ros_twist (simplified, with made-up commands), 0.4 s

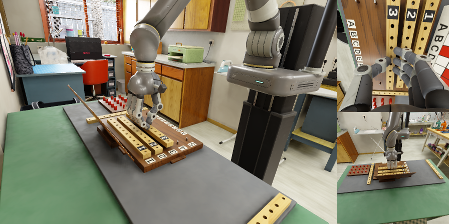R 580 -35 83, 0 1 -100, 99 14 0, 4, tips 0 -17 176, 30 10 178, 0 10 178, -30 10 178. Camera 817 528 362, -47 -80 -37, -87 49 6

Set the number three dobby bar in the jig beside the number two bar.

twist: {linear: {x: 0.000, y: -0.002, z: -0.023}, angular: {x: 0.00, y: 0.00, z: 0.00}}
gripper: {position: 0.000}
thumb: {thumb_x: 0.000, thumb_y: 0.000, thumb_z: 0.000}
index: {index_x: 0.000, index_y: 0.000, index_z: 0.000}
middle: {middle_x: 0.000, middle_y: 0.000, middle_z: 0.000}
ring: {ring_x: 0.000, ring_y: 0.000, ring_z: 0.000}
